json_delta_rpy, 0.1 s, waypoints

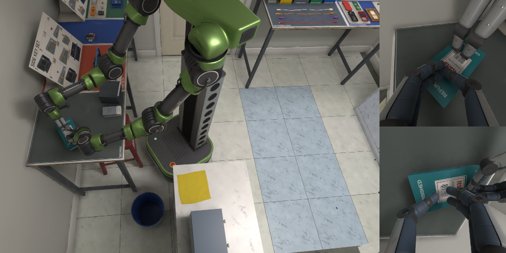R 650 -189 68, -1 31 -95, -3 95 31, 14, tips 0 -16 146, 12 15 147, -12 15 147. L 648 -114 64, 51 -57 -64, -74 -67 0, 0, tips 0 4 145, 12 -5 146, -12 -4 145. Base. Camera 500 677 1332, -30 -35 -89, -83 56 6

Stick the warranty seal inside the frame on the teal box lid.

{"right": {"position": {"x": 0.6, "y": 4.4, "z": -8.0}, "rotation": {"roll": 0.3, "pitch": -0.2, "yaw": 0.0}, "thumb": {"thumb_x": 0.0, "thumb_y": -0.4, "thumb_z": 0.3}, "index": {"index_x": 0.0, "index_y": 0.4, "index_z": 0.1}, "middle": {"middle_x": 0.0, "middle_y": 0.4, "middle_z": 0.1}}, "left": {"position": {"x": -1.6, "y": -1.7, "z": -4.1}, "rotation": {"roll": 0.0, "pitch": 0.2, "yaw": -0.1}, "thumb": {"thumb_x": 0.0, "thumb_y": -2.8, "thumb_z": -1.1}, "index": {"index_x": 0.0, "index_y": 1.1, "index_z": -0.3}, "middle": {"middle_x": 0.0, "middle_y": 0.6, "middle_z": 0.6}}, "base": {"forward": -0.3, "left": -0.3, "turn_left": 0.0}}
